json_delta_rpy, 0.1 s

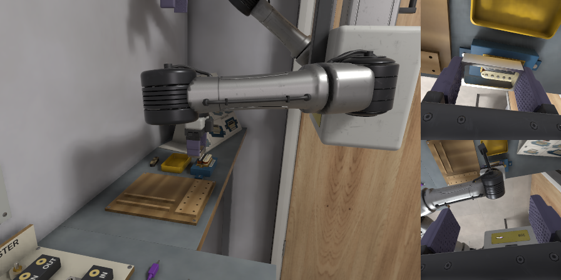R 500 30 487, 0 0 -100, 0 -100 0, 94. L 429 35 81, 0 1 -100, 0 -100 -1, 70. Base. Camera 211 849 381, 20 -93 -31, -97 -22 3

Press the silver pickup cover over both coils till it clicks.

{"left": {"position": {"x": -4.8, "y": -5.4, "z": -5.7}, "grip": 0.64}}
